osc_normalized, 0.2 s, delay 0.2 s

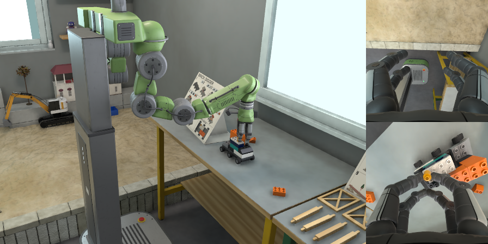R 480 -321 120, 0 -1 -100, 52 85 -1, 9, tips 18 -12 146, 18 14 146, -18 4 145, -18 -6 145. L 169 711 205, 0 0 -100, 100 2 0, 72, tips 18 44 147, 18 -44 146, -18 -43 147, -18 43 147. Base. Camera -450 -1380 798, 46 79 -40, 87 -49 2

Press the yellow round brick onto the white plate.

[0.000, -0.002, -0.009, 0.000, 0.000, 0.000, 1.00, 0.000, 0.000, 0.000, 0.000, 0.000, 0.000, 0.000, 0.000, 0.000, 0.000, 0.000, 0.000, 0.000, 0.000, 0.000, 0.000, 0.000, 0.000, -0.14, 0.000, 0.000, 0.000, 0.000, 0.000, 0.000, 0.000, 0.000, 0.000, 0.000, 0.000, 0.000, 0.000, 0.000, 0.000]
